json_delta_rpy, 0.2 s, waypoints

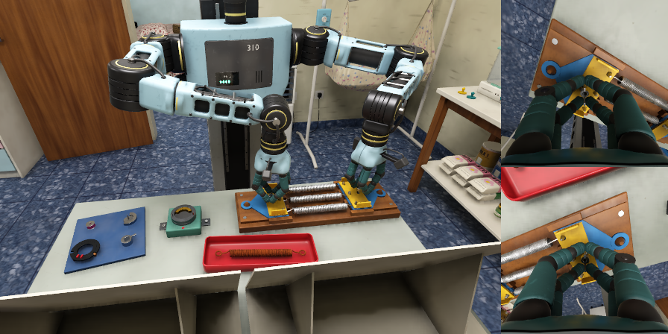R 426 25 48, 0 0 -100, -40 -92 0, 0, tips 18 -5 131, 19 8 130, -19 9 131, -19 -7 131. L 441 266 48, 0 0 -100, 41 -91 0, 0, tips 19 7 130, 19 -7 130, -19 -8 131, -19 8 131. Base. Camera 997 -133 535, -81 15 -56, 19 98 -1

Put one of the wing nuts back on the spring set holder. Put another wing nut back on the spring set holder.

{"right": {"position": {"x": 0.6, "y": -0.2, "z": -6.4}, "rotation": {"roll": -0.2, "pitch": -0.3, "yaw": -0.4}, "thumb": {"thumb_x": 0.0, "thumb_y": 2.6, "thumb_z": -0.9}, "index": {"index_x": 0.0, "index_y": -4.0, "index_z": -1.2}, "middle": {"middle_x": 0.0, "middle_y": -4.1, "middle_z": -1.9}, "ring": {"ring_x": 0.0, "ring_y": 4.8, "ring_z": -2.4}}, "left": {"position": {"x": -0.4, "y": 0.4, "z": -7.0}, "thumb": {"thumb_x": 0.0, "thumb_y": -2.2, "thumb_z": -0.8}, "index": {"index_x": 0.0, "index_y": 3.3, "index_z": -1.4}, "middle": {"middle_x": 0.0, "middle_y": 4.7, "middle_z": -2.0}, "ring": {"ring_x": 0.0, "ring_y": -4.7, "ring_z": -1.9}}, "base": {"forward": -0.1, "left": -0.1, "turn_left": 0.0}}
